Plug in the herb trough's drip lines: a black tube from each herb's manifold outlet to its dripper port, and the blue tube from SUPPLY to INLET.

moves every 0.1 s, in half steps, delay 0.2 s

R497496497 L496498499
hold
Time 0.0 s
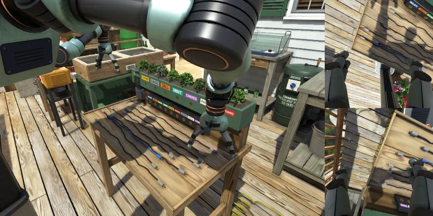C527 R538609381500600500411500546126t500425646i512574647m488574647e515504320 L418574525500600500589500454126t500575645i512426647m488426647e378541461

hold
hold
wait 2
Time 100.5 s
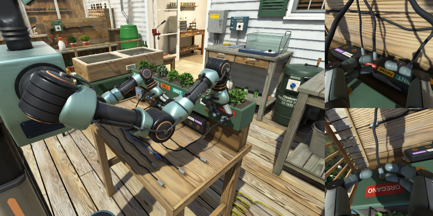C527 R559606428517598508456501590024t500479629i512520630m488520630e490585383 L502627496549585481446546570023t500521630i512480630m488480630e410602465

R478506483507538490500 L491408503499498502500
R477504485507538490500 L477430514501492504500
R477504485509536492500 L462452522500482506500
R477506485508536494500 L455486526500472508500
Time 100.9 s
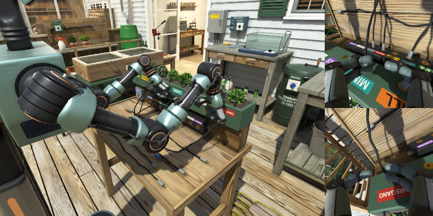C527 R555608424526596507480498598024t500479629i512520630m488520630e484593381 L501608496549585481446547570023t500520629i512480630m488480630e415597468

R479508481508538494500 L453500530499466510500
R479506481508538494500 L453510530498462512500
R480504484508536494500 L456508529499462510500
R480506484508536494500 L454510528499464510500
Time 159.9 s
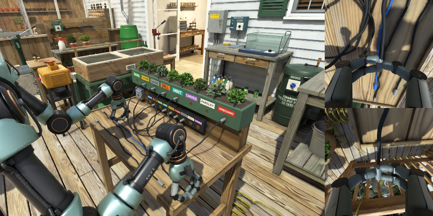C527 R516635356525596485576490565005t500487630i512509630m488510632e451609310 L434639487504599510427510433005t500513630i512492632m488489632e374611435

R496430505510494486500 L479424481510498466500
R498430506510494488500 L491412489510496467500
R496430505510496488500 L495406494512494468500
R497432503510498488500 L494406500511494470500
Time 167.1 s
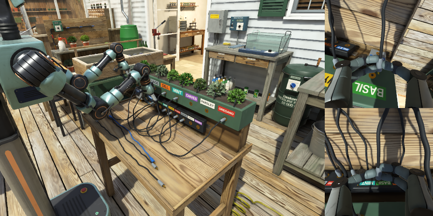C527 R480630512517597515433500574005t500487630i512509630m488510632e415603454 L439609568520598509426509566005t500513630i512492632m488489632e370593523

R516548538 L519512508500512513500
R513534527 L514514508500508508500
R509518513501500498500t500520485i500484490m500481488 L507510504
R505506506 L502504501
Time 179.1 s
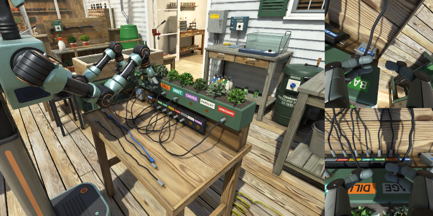C527 R482603518522596518435501576024t500479630i512520630m488521631e421592463 L433608574518597518408510538025t500522630i512480630m488480630e369594523

R496512463513538504500m500499500 L466510502495462488500
R493510462511538503500 L460510501495462490500
R493510462511540505500 L461514499494460492500
R496510465511538505500 L465518500495462494500
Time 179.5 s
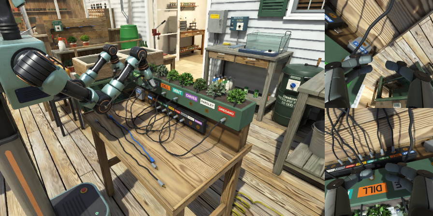C527 R482604512526594523454491588025t500479630i512520630m488521631e418598458 L427610575522595521403520512025t500522630i512480630m488480630e363600521

R496510463511538503500 L466518502495462494500
R496510463510538503500 L466518502495460494500
R494510463510538503500 L464518502495460494500
R494510463510540503500 L462518501495460494500
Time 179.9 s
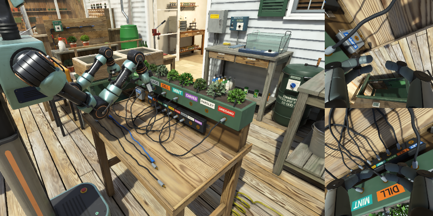C527 R481606504530593523480482596025t500479630i512520630m488520631e416603454 L420614575521595523404525484025t500522630i512480630m488480630e358605519

R494510463510538503500 L464518502497462495500
R496510463509538505500 L464518502497462497500
R496510463509538505500 L466518502497462497500
R496510463510538503500 L473514500497470497500
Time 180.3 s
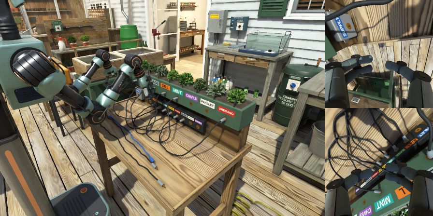C527 R481609497534592521508475597025t500479630i512520630m488520631e413607449 L412618576518595526414528458025t500522630i512480630m488480630e353608517

R494510463510540501500 L484506499499482498500
R494510463508540500500 L492500498
R494510463508540502500
R495512461506538502500 L498498499500500500500
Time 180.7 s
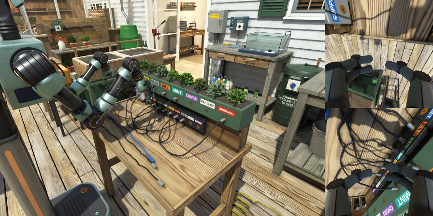C527 R480611489538591517538468587025t500479630i512520630m488520631e410611443 L407621576514595527426529440025t500522630i512480630m488480630e349611516

R495512461506540500500 L500498500
R495514461506540500500
R495516461504540501500
R496518465501536502500
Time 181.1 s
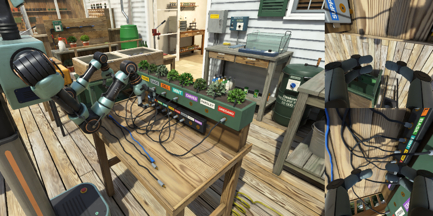C527 R480614481541591510561465571025t500479630i512520630m488520631e407614439 L407621576514595527426528439025t500522630i512480630m488480630e350611516

R496516472500532500500
R498512480500522500500
hold
hold
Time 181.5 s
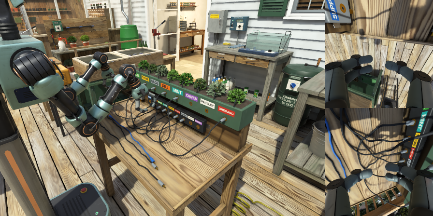C527 R479618474542591501576464554025t500479630i512520630m488520631e405615437 L407621576514595527426529439025t500522630i512480630m488480630e350611516

hold
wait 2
R500498500
hold
hold
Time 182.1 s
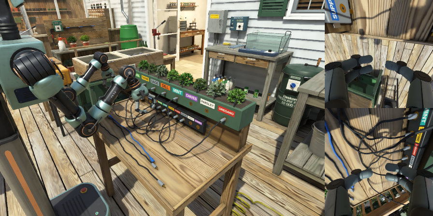C527 R479618473541591501577465552025t500479630i512520630m488520631e405615437 L407621576514595527426529439025t500522630i512480630m488480630e350611516

hold
B498497500
B492490500
B484478499
B476467498
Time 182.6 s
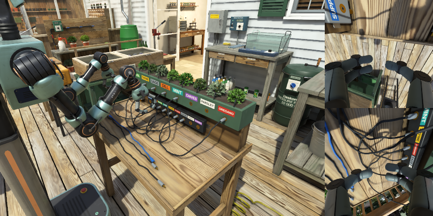C527 R480618473541591500577465553025t500479630i512520630m488520631e405615436 L407622576514595527426528439025t500522630i512480630m488480630e350611516

B469457498
B464451498
B461446498
B461446498
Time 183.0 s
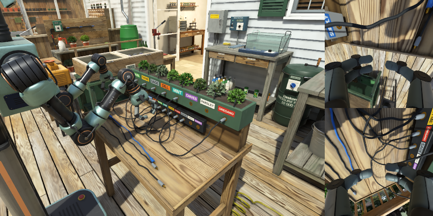C527 R481618455541591500578465552025t500479630i512520630m488520631e406615421 L408621558514595527425529440025t500522630i512480630m488480630e351611501

B464451498
B469458498
B474465498
B482475499
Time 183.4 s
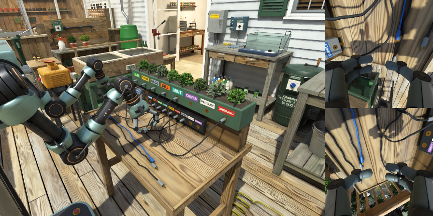C527 R482618427541591500578464552025t500479630i512520630m488520631e408615395 L411621530514595528425529440025t500522630i512480630m488480630e353611475

B491487500
L496502505
hold
hold
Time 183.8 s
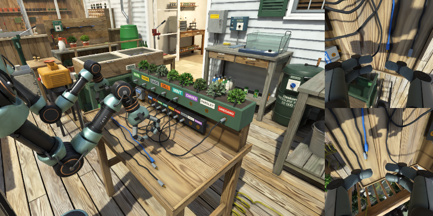C527 R483618415541591501578464551025t500479630i512520630m488520631e408615381 L412621519514595528425529441025t500522630i512480630m488480630e354611461

hold
hold
hold
hold
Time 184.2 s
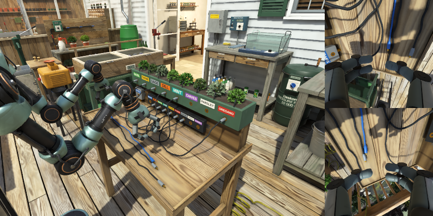C527 R483618417541591500578465552025t500479630i512520630m488520631e408615381 L411622521515595527425528440025t500522630i512480630m488480630e354611461

hold
hold
hold
R496510499497500503500 L497508497499500504500
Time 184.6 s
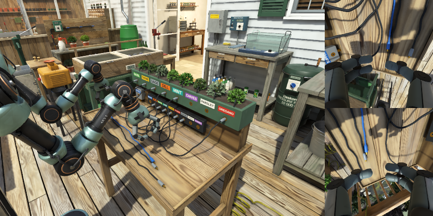C527 R483618417541591500578465552025t500479630i512520630m488520631e408615381 L412621520515595527425528440025t500522630i512480630m488480630e354611461

R494524500494502507500 L497524495495498509500
R493548504490504514500 L499544496493498517500
R492568506484506518500 L501558496491496522500
R497580503481508521500 L499566498491496524500
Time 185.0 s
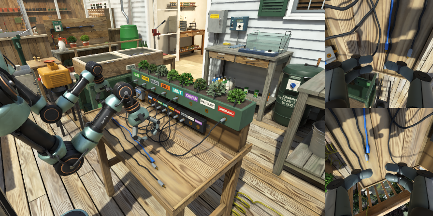C527 R482624417537593496580470552025t500479630i512520630m488520631e408615381 L411626520508597525424522439025t500522630i512480630m488480630e354610461

R500574500482508520500 L498562501493496523500
R502558494487506517500 L497552503495498515500
R502538494493504510500 L498534501498500506500
R501518496496502505500 L496518501499500502500
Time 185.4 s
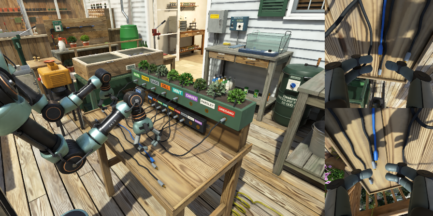C527 R482638417524595483585487550025t500479630i512520630m488520631e410614382 L411638520493598520423507436025t500522630i512480630m488480630e356609462

hold
hold
hold
hold
hold
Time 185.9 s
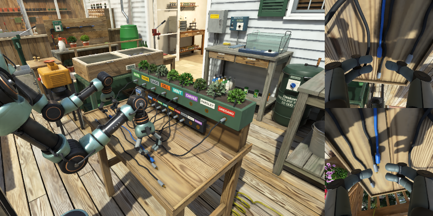C527 R482641417521596480586492550025t500479630i512520630m488520631e412614382 L411642520492598519423506436025t500522630i512480630m488480630e356609463

hold
L500498500
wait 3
R498514499499502502500 L499512498
R500528500498504501500 L499528498500502500500
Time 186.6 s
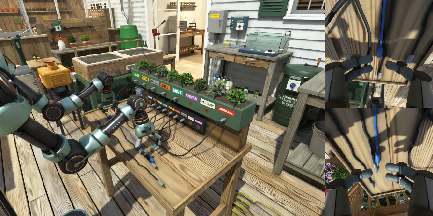C527 R482641417521596480586492550025t500479630i512520630m488520631e412614382 L411642520492598519423506436025t500522630i512480630m488480630e356609463

R499540502498506501500 L499542498
R499542504499506502500 L501544498501502498500
R499538502 L500536500
R502526501 L500524500
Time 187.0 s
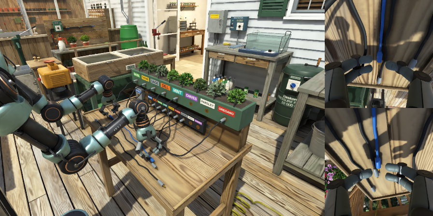C527 R482648417519596478588493547025t500479630i512520630m488520631e412614381 L411648520492598519423506437025t500522630i512480630m488480630e355610462

R510514503500500500500 L507512506500500500500
R519502508 L515504513
R525498514 L521498519
R525498514 L522498517
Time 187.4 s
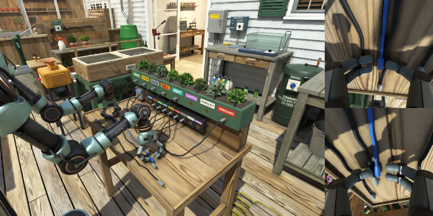C527 R484653418518596478589494546025t500479630i512520630m488520631e413614381 L412653521492598519422506437025t500522630i512480630m488480630e354610462

R516500509 L512502510
R504504501 L498506499
R495508496 L492508493
R493510496 L493508494
